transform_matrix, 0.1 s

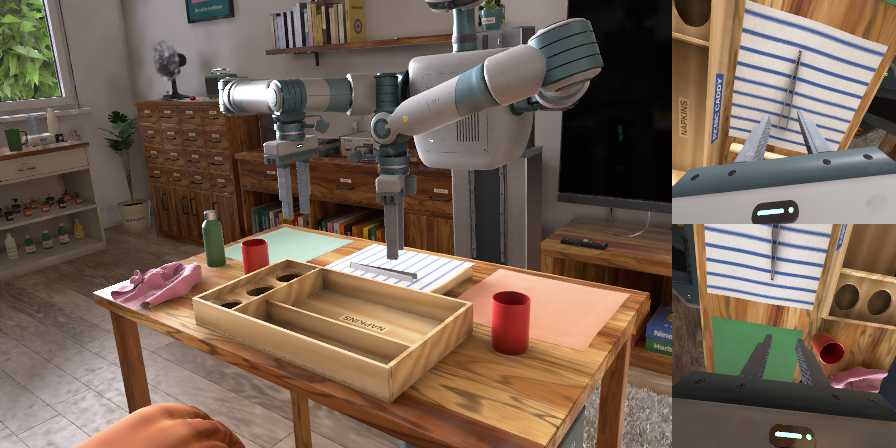R 563 -201 132, 1 0 -100, 100 0 1, 45. L 516 37 67, 1 -1 -100, -92 -39 -1, 50. Base. Camera 1449 682 460, -73 -63 -28, -64 77 -6
right matrix: -0.004 1.000 0.008 0.563 1.000 0.005 -0.002 -0.201 -0.002 0.008 -1.000 0.132; gripper: 0.045
left matrix: 0.395 -0.919 0.009 0.516 -0.919 -0.395 -0.007 0.037 0.010 -0.005 -1.000 0.067; gripper: 0.050
base: 0.000 0.000 0.000

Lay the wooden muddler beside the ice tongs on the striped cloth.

right matrix: -0.005 1.000 0.007 0.563 1.000 0.005 -0.003 -0.201 -0.003 0.007 -1.000 0.132
left matrix: 0.577 -0.817 0.009 0.519 -0.817 -0.577 -0.004 0.059 0.009 -0.005 -1.000 0.069
